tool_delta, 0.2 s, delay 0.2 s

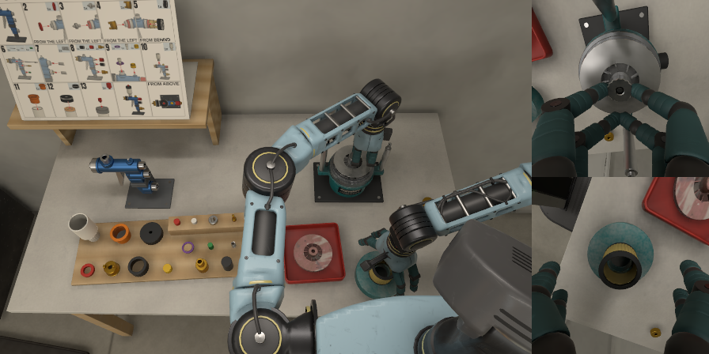R 240 927 286, 0 100 0, -48 0 88, 112, tips 18 -73 127, 19 72 128, -19 72 128, -19 -72 128. L 208 890 556, 0 100 0, 19 0 98, 20, tips 18 17 130, 19 -19 130, -19 -5 127, -19 5 126. Base. Camera 1032, -4 87 49, 100 4 0

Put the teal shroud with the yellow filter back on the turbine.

R500500500500500500500t500499500i500501499m500500500r500500500 L511482499500500629485t500474487i500540475m500526481r500474481 B500500500
